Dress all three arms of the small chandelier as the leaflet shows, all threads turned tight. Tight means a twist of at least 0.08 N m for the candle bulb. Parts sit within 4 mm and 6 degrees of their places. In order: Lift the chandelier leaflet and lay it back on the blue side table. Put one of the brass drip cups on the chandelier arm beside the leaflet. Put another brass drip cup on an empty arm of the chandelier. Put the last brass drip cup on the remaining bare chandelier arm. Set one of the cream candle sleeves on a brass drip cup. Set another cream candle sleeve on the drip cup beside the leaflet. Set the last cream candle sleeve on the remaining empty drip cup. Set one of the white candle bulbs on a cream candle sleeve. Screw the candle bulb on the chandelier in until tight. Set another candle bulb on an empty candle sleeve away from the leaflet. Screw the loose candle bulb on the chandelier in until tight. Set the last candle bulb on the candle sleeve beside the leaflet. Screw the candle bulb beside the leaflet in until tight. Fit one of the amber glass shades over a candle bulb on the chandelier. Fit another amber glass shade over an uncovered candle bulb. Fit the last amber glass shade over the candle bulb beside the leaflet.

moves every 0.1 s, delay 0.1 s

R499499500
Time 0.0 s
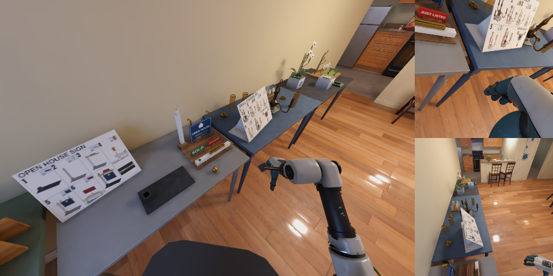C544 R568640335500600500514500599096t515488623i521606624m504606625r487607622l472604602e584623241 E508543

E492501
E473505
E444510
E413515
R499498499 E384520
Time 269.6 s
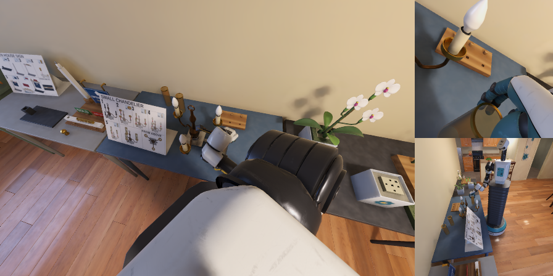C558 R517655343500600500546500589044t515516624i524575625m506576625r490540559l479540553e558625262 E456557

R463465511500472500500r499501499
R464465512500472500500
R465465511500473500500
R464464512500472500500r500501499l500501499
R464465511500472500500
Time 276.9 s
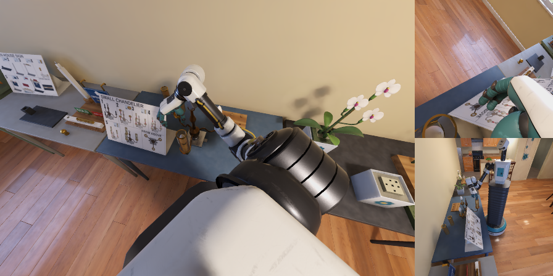C558 R460622350500600500401500486060t515509624i524584625m506584625r490540566l479539560e533618311 E456557

R490498509
R497498502501502500500
hold
hold
hold
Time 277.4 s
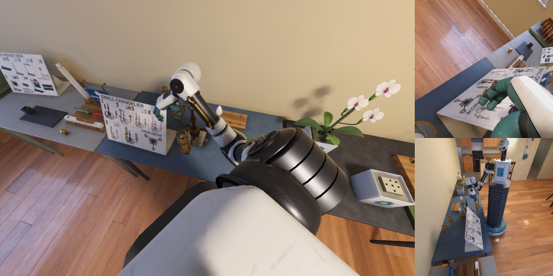C558 R457622354500600500400500495060t515509624i524584625m506584625r490540566l479539560e525618311 E456557

B503503497
B508507492
B513513486
B519518481
B525523476
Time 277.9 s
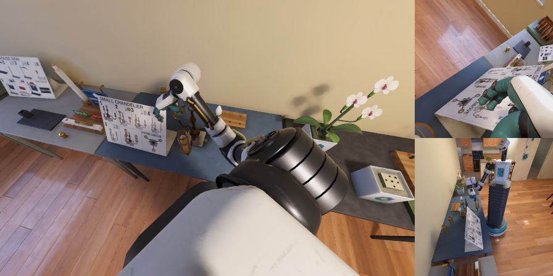C558 R456622354499600500400499495060t515509624i524584625m506584625r490540566l479539560e522619310 E456557

B529527471
B534532465
B539535461
B542538458
B545541455
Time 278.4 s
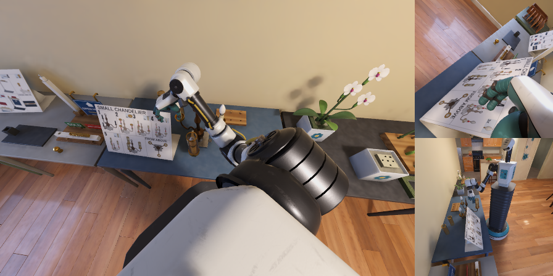C558 R456622354500600500400500495060t515509624i524584625m506584625r490540566l479539560e524619311 E456557

B548543452
B551545450
B553546449
B553546448
B554547447
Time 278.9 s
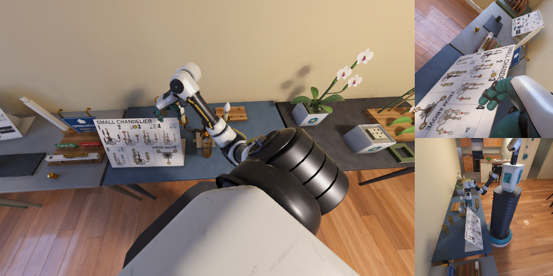C558 R457622355500600500400500495060t515509624i524584625m506584625r490540566l479539560e527619312 E456557

B553547447
B552546448
B550545450
B547542454
B545540456
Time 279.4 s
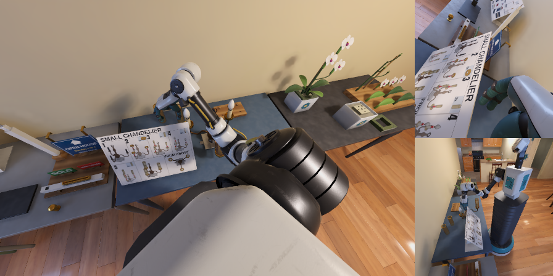C558 R457622355500600500400500495060t515509624i524584625m506584625r490540566l479539560e528619312 E456557

B541536459
B537533463
B532530467
B527525472
B523521477
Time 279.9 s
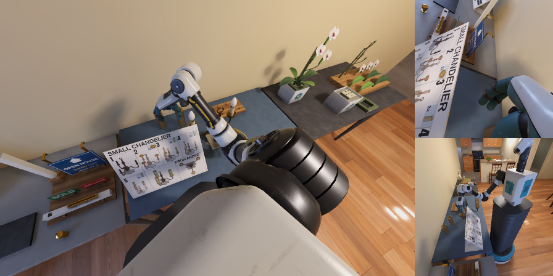C558 R457622354500600500400500495060t515509624i524584625m506584625r490540566l479539560e528618311 E456557

B517516483
B512511488
B506506494
hold
hold
